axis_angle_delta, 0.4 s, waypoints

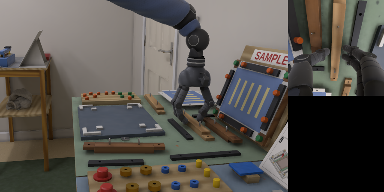R 977 137 30, -1 0 -100, -98 -22 1, 37, tips 0 -31 176, 15 29 178, -15 29 178. Base. Camera 780 -875 339, 3 97 -23, 100 -2 3

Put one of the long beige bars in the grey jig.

position: 0.0 0.0 -0.6; rotation: -0.09 -0.41 0.91 0.5; gripper: 3.6; thumb: 0.0 0.2 0.0; index: 0.0 -0.2 0.0; middle: 0.0 -0.2 0.0
base: 0.0 0.0 0.0
